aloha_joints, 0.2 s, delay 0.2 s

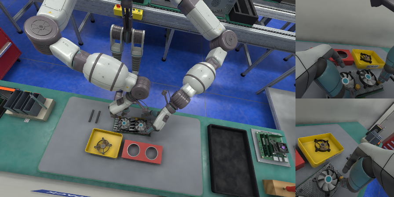R joints 90 6 -104 87 63 -107 151, 636 92 93, 1 1 -100, 37 -93 -1, 5, tips 18 39 153, 24 75 154, 9 54 80. L joints 44 62 -57 102 78 -23 40, 656 234 76, 1 -70 -71, -100 -1 0, 49, tips 28 -11 153, 24 -105 154, 9 -55 79. Torso joints 556. Camera 941 196 888, -49 4 -87, -13 98 12
[0.766, 1.089, -0.993, 1.775, 1.369, -0.395, 0.704, 0.41, 0.028, -0.011, 0.153, 0.024, -0.105, 0.154, 0.009, -0.055, 0.079, 1.567, 0.108, -1.813, 1.514, 1.096, -1.860, 2.639, 0.04, 0.018, 0.039, 0.153, 0.024, 0.075, 0.154, 0.009, 0.054, 0.080, 0.556]

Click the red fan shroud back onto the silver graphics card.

[0.719, 1.197, -0.891, 1.750, 1.791, -0.425, 0.364, 0.49, 0.023, -0.005, 0.153, 0.022, -0.111, 0.154, 0.009, -0.054, 0.091, 1.616, 0.149, -1.813, 1.572, 0.988, -1.680, 2.502, 0.09, 0.021, 0.036, 0.154, 0.023, 0.080, 0.155, 0.009, 0.053, 0.089, 0.556]
